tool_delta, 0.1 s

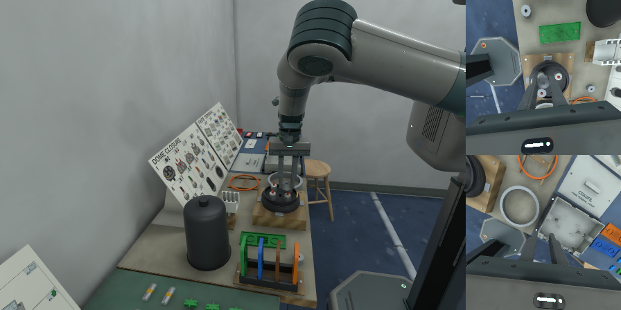R 252 433 1071, 0 100 0, -13 0 99, 30. L 168 456 742, -1 100 0, -99 -1 12, 29. Base. Camera 601, -2 41 91, 100 4 0

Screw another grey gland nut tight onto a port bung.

R501500500 L501492516501500492489 B500500500
